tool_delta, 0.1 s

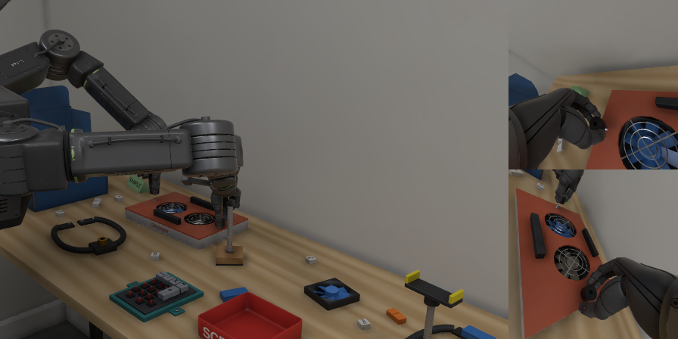R -65 585 1385, 1 100 -1, 7 1 100, 30, tips 13 18 105, 20 61 105, 5 61 106, -8 34 52, -18 33 47. L -244 566 1543, 0 100 0, 20 0 -98, 18, tips 13 -23 104, 20 -54 105, 4 -55 105, -9 -36 47, -18 -35 43. Base. Camera 629, 1 31 95, 100 -3 0

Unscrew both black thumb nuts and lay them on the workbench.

R501501500500501555499t499500500i500500500m500500500r500500502l500500500 L500500500500500500485t501486496i499507498m500506497r500500500l500500500 B500500500
